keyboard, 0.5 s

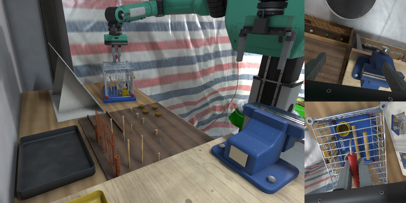R -178 192 1005, -1 100 -1, -96 -1 -27, 13. L 313 104 568, 0 100 0, 59 0 -81, 110. Base. Camera 387, 1 39 92, 100 -2 0

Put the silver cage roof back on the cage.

R> f12 x6
